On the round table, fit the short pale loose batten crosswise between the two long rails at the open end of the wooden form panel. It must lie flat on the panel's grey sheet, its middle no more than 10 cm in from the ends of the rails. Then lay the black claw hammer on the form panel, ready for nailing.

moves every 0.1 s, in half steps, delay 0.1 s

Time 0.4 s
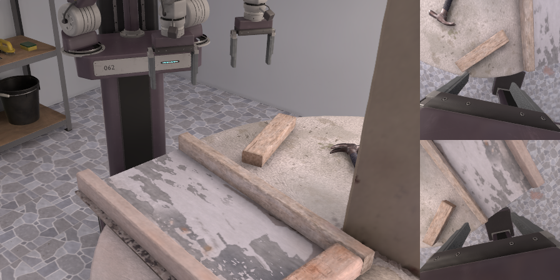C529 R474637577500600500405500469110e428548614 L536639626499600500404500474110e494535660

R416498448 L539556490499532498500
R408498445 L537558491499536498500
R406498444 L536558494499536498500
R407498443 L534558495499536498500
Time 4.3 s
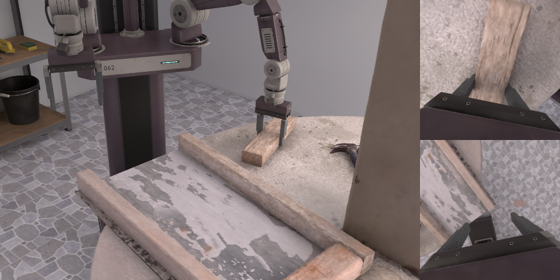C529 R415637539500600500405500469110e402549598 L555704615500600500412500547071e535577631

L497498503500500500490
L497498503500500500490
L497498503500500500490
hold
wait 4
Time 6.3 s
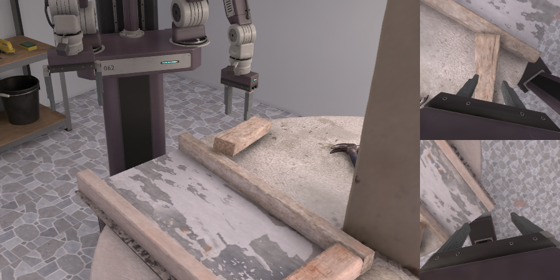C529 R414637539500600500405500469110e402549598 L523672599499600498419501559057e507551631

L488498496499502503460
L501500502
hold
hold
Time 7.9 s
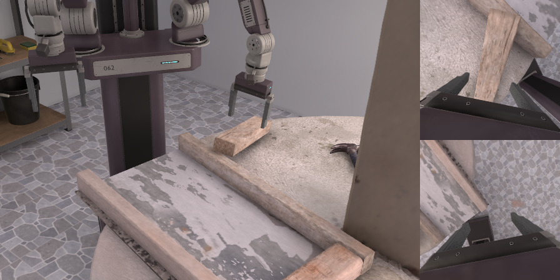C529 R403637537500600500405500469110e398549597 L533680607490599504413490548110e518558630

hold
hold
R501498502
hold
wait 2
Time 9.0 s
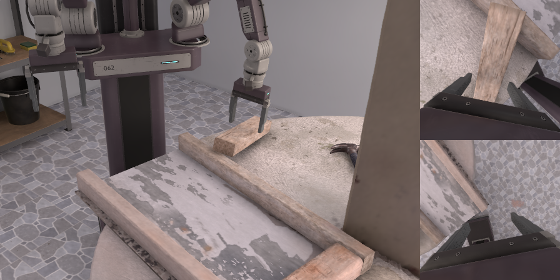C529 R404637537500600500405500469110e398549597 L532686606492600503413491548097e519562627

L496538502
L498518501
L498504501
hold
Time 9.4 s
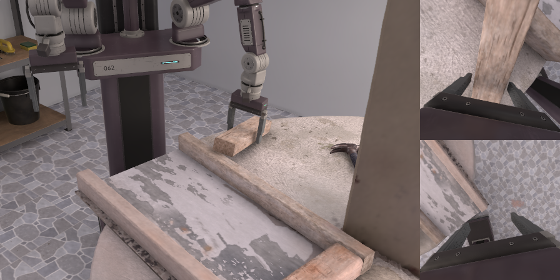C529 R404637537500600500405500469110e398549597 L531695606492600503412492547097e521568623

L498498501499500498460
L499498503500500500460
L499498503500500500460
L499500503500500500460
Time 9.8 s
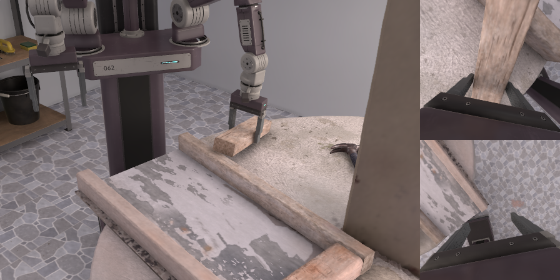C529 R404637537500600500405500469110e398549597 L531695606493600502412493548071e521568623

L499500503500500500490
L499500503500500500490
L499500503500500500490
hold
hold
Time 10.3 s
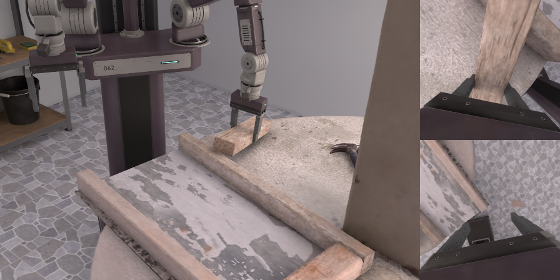C529 R404637537500600500405500469110e398549597 L531695606493600502412493547071e521568623

hold
hold
L496476500
L490452497500502500500
L478428488501504497500
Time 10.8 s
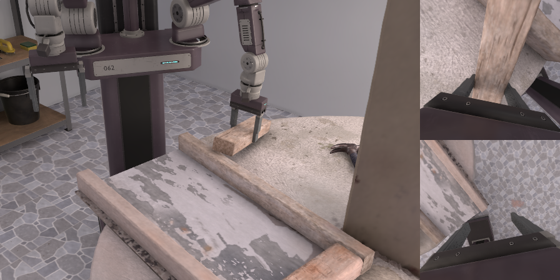C529 R404637537500600500405500469110e398549597 L531692606493600502412492548071e519564624

L460414482501506497500
R496500502 L443414472501510497500
L430426466503512497500
L423440460503514497500
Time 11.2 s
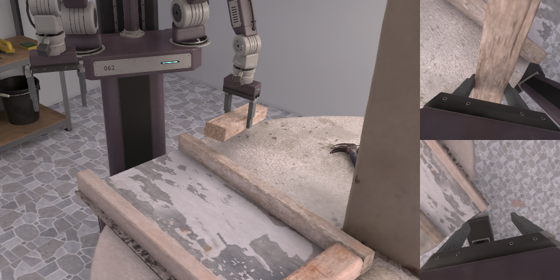C529 R404637537500600500405500469110e398549597 L524678602495600504414494551071e510555627

L417448456501516497500
L412456454500516496500
L409464453500514496500
L407472452500514496500
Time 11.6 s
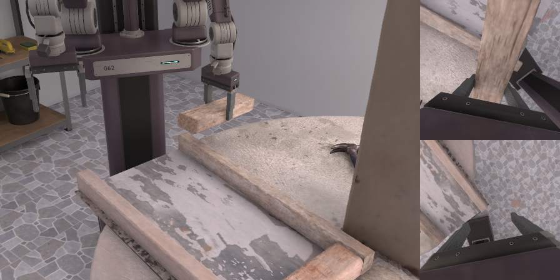C529 R404637537500600500405500469110e398549597 L507668593500600506420496560071e496550627

L407478452501516497500
L404484451501516497500
L404490451501514497500
L404498451500512496500
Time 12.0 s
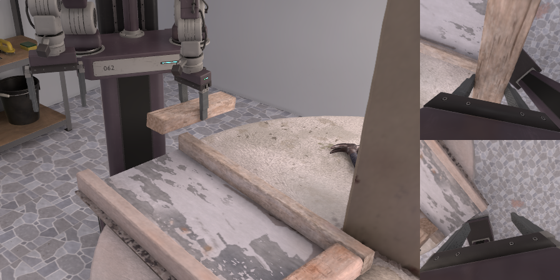C529 R404637537500600500405500469110e398549597 L488663583504600508427498568071e484551624

L407506452498512496500
L412516454499512498500
L421522459500508500500
L440524469498504501500
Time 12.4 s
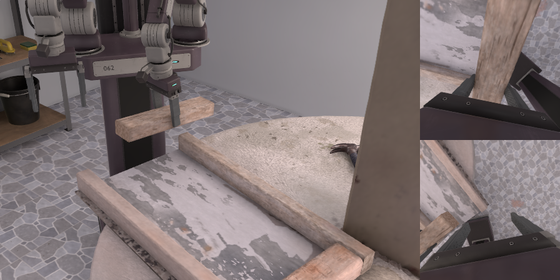C529 R404637537500600500405500469110e398549597 L469665573509599509433500574071e472558617

L459522478498502501500
L478512489
hold
hold
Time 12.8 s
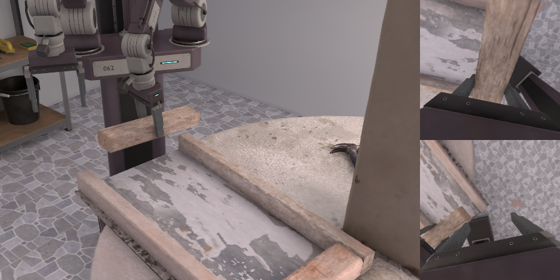C529 R404637537500600500405500469110e398549597 L459670568510599509434500575071e467566613

hold
hold
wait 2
L503496503
hold
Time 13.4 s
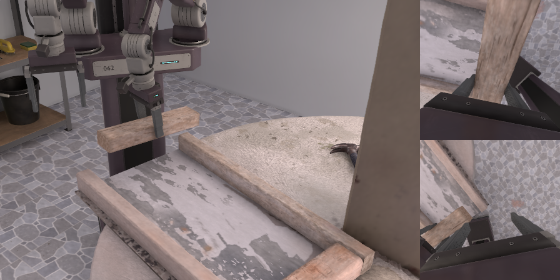C529 R404637537500600500405500469110e398549597 L459670568509599508434500575071e467566613

hold
hold
L493504499498500501500
L480522493497502503500
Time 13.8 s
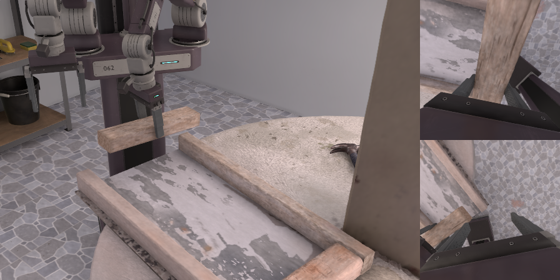C529 R404637537500600500405500469110e398549597 L459670568509599508434500575071e467566613

L469540489495502504500
L469548487495500504500
L479546491497500503500
L490538497
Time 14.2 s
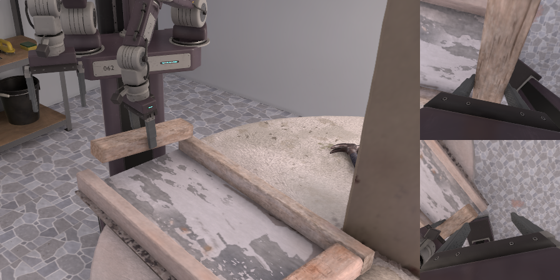C529 R404637537500600500405500469110e398549597 L453680565507600506435500576071e464571610

L499528503
L504518505
L507514508
L505514507501500497500
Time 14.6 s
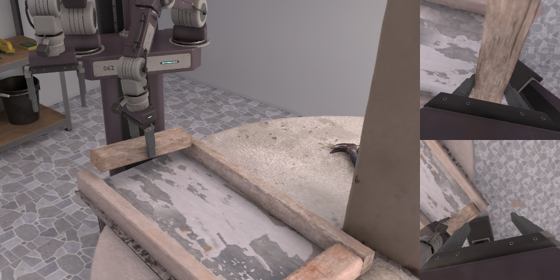C529 R404637537500600500405500469110e398549597 L453686565506600506435500576071e463576608

L504520505503500497500
L502530504505500496500
L502536504505500496500
L501536502504500494500
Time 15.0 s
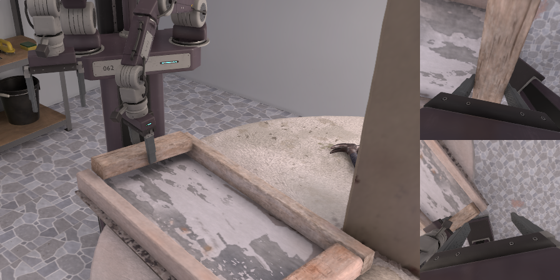C529 R403637537500600500405500469110e398549597 L453692566509599508435500576071e462581606

L501534502502500495500
L500528500503500497500
L498520501
L498512501
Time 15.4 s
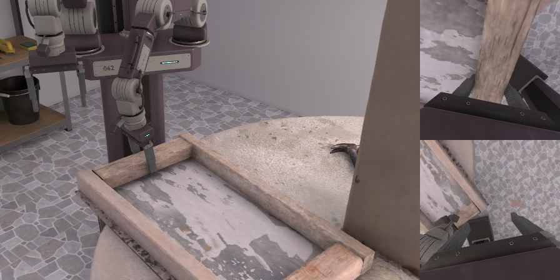C529 R404637537500600500405500469110e398549597 L453700565513599511435500576071e460590604

L501504502
hold
L502496504500500500500
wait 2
L501498502500500500526
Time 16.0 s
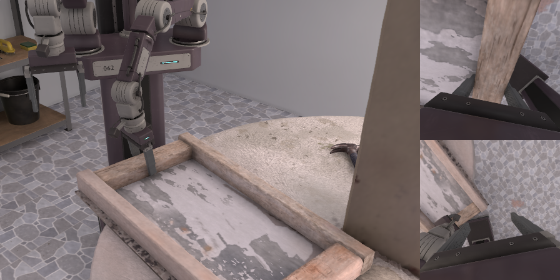C529 R404637537500600500405500469110e398549597 L453701565513599511435500576071e460592604

hold
L501496502
L504492505
L512476508
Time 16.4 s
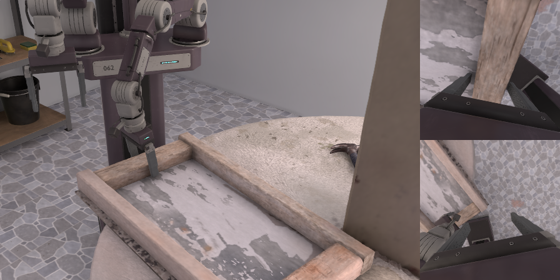C529 R404637537500600500405500469110e398549597 L453701565513599511435500576097e460592604

L524456516502502499500
L549446530503504497500
L572444539502508495500
L591450547504510494500
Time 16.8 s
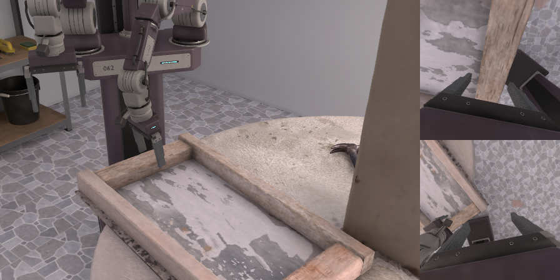C529 R404637537500600500405500469110e398549597 L460693569514598512437500578097e463583605

L600458550506510493493
L606466547506510493500
L608470547506512493487
L609474544505512491500
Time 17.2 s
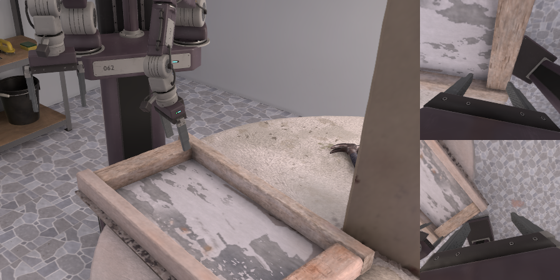C529 R404637537500600500405500469110e398549597 L481684579519597513443500582084e472570609

L609476544505512491494
L610480541505512491500
L613482538505512491500
L614484535504512490500
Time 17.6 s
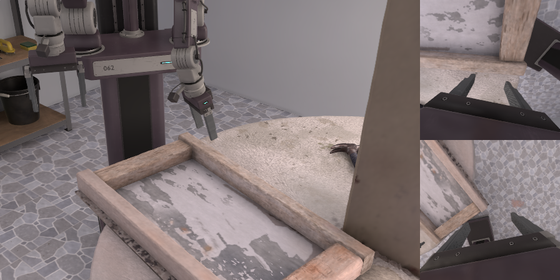C529 R404637537500600500405500469110e398549597 L503680587524596514451500587078e484562613

L614486535504510490500
L615488533504510490500
L616490530503512492497
L617490528503512490500
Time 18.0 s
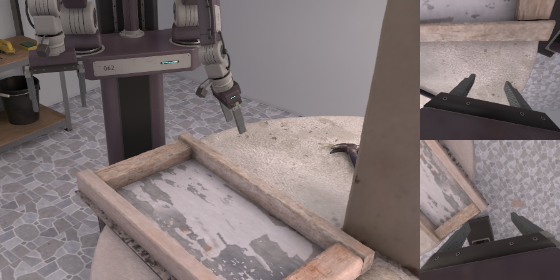C529 R404637537500600500405500469110e398549597 L527677594530594515457500591078e495560617

L617492528503512490500
L616494524503512490500
L617496521503512490500
L619498521503512490500
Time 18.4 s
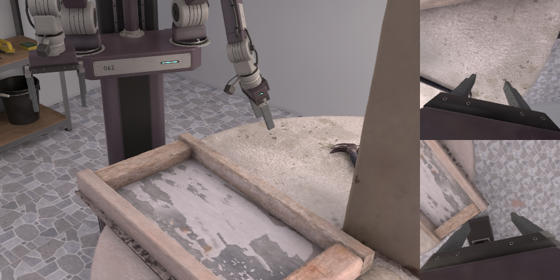C529 R404637537500600500405500469110e398549597 L551676599536592514465500594075e508560621

L620502518503512490500
L619504516502510488500
L618508514502510488500
L617512512501512491500
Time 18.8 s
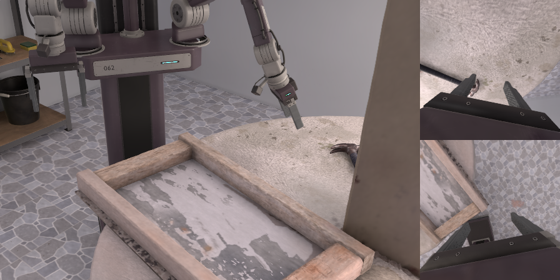C529 R404637537500600500405500469110e398549597 L578678603543590512474500596075e522567625

L616516509501512491500
L611522506501510491500
L599530505501508491500
L575534504
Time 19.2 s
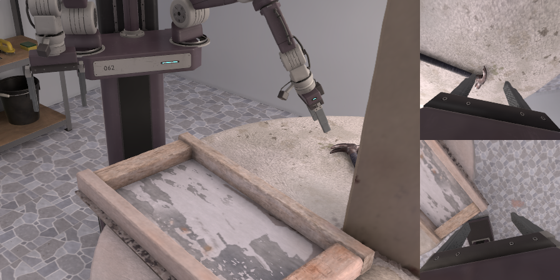C529 R404637537500600500405500469110e398549597 L598682605547588510480500598075e531575627

L548532502500504496500
L522518502
L506506500
hold
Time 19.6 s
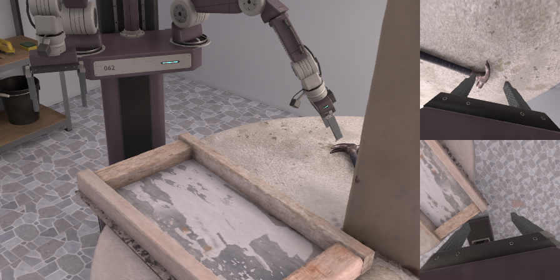C529 R404637537500600500405500469110e398549597 L607687605549587509482499598075e537585628

L500498500
hold
L502508499
L507524497499500498500
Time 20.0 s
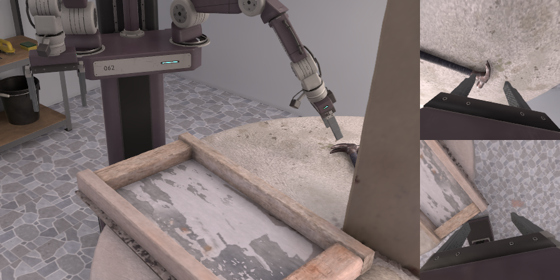C529 R404637537500600500405500469110e398549597 L607688605549587509482500598075e537585628

L514544497
L517558495
L516558496
L511546500
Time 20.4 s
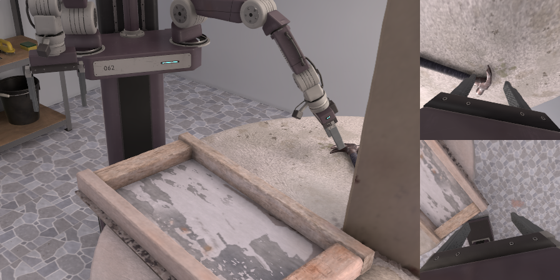C529 R404637537500600500405500469110e398549597 L610698604549587509482500598075e539594627

L505528502
L503510501
L500500500
hold
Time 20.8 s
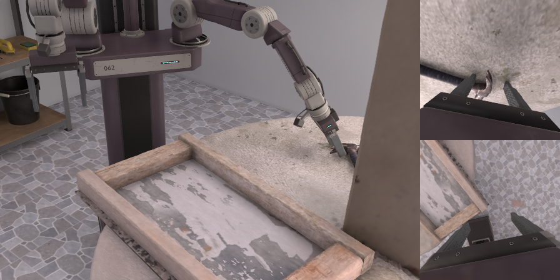C529 R404637537500600500405500469110e398549597 L611703604549586509482500598075e540602627

L498498501500500500460
L498498501500500500460
L498498501500500500460
hold
hold
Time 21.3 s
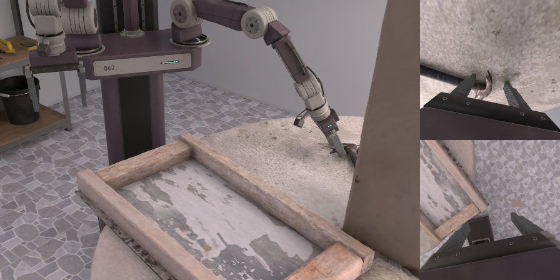C529 R404637537500600500405500469110e398549597 L611703604549586509482500598075e540602627

L498496501499500498460
L498496501499500498465
hold
hold
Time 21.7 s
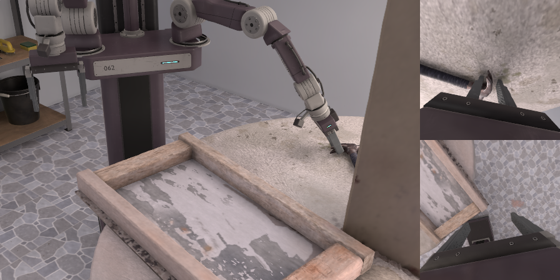C529 R404637537500600500405500469110e398549597 L611703603550586509482500598031e539602627

hold
L499498503500500500500
hold
hold
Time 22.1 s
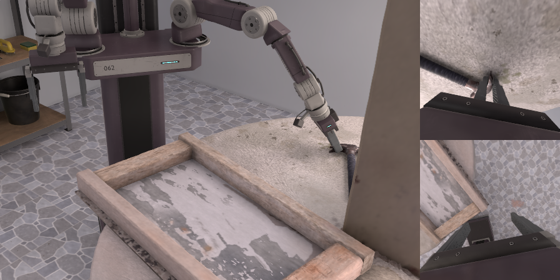C529 R404637537500600500405500469110e398549597 L611703603550586509482500598016e539602627

hold
hold
L497498503
L496496502
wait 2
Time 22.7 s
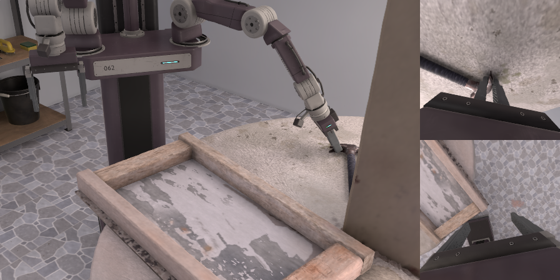C529 R404637537500600500405500469110e398549597 L611703604550586509482500598016e539602627

L477496501
L454496499
L436496498
L430496498
L428496497
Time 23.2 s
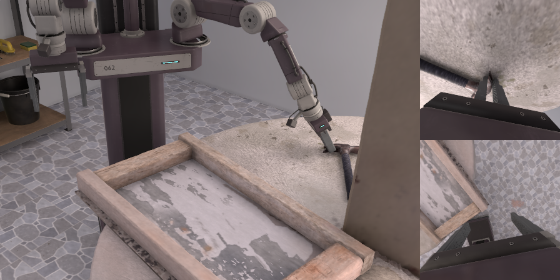C529 R404637537500600500405500469110e398549597 L604703603550586509481501598015e537597625

L428496497
L428494497
L429494497
L431496496
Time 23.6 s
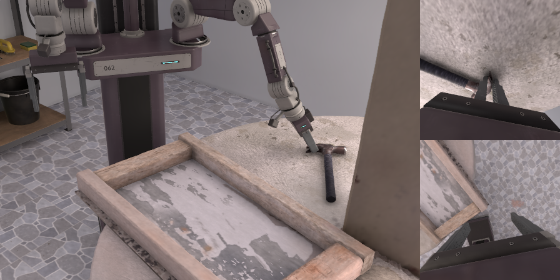C529 R404637537500600500405500469110e398549597 L589703603549586509481500598015e532590621

L432496498
L439496499
L452496498
L472496501
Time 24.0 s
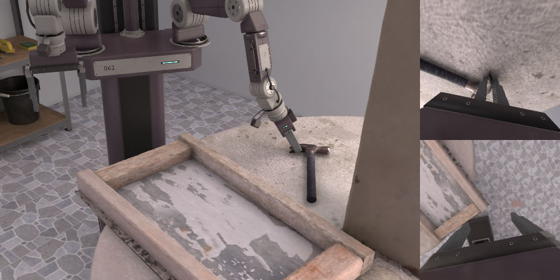C529 R404637537500600500405500469110e398549597 L576703602550586509482500598015e525586616

hold
hold
hold
hold
hold
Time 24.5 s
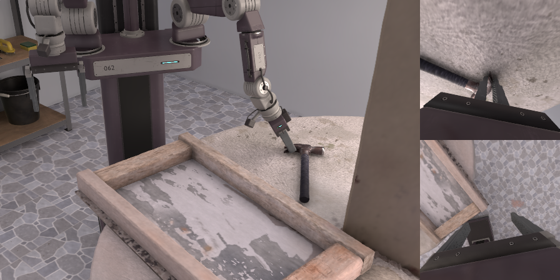C529 R404637537500600500405500469110e398549597 L572703602549587509482500598015e524585615

L497494499
hold
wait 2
L500494500499500498540
L500494500499500498540
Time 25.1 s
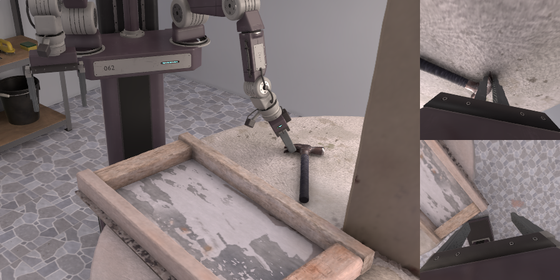C529 R404637537500600500405500469110e398549597 L572703601549587509482500598015e524585615

L498492501499500498540
L499488503500500500540
L499476503501498502512
L501460502500496504500
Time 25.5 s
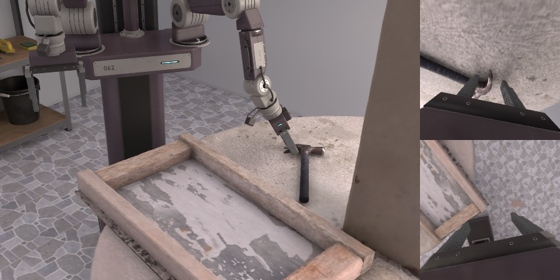C529 R404637537500600500405500469110e398549597 L572701601549587509481501598062e524584616

L501454502499490507500
L502456504496486512500
L501464502496482517500
L503468501494480518500
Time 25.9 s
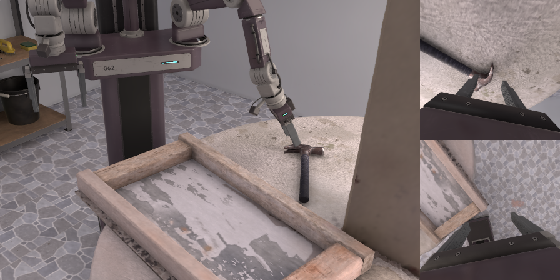C529 R404637537500600500405500469110e398549597 L573692601541591511472501596062e524576620

L503474501493478520500
L503476501492476523504
L503480497490474523500
L502482495488472524505
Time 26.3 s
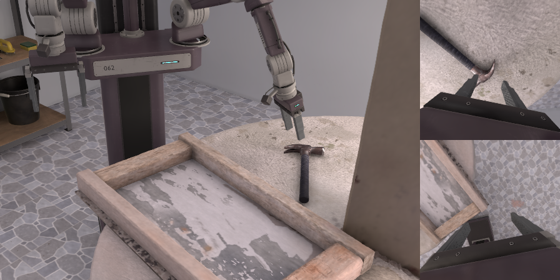C529 R404637537500600500405500469110e398549597 L574687601527596512458501591066e526574623

L503484497486472525500
L503486497484472524500
L502488495483472522500
L504490494482472520500
